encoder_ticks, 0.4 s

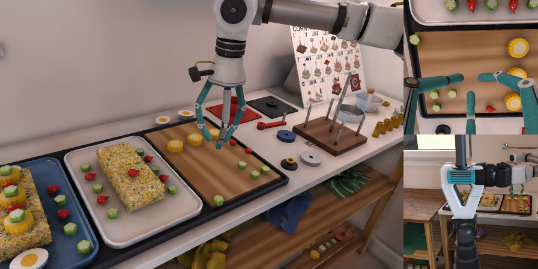R joints 90 63 -84 99 -92 92 -106, 523 -295 84, 0 1 -100, 79 -61 -1, 28, tips 0 -20 199, 18 10 200, -18 10 199. Torso joints 277. Camera 112 162 458, 61 -60 -51, -66 -75 9
3075,2761,1093,3174,1000,3090,842,28,0,-20,199,18,10,200,-18,10,199,277

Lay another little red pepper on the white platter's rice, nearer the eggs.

3035,2883,1103,3144,990,3056,1041,29,0,-20,200,18,10,200,-18,11,199,277
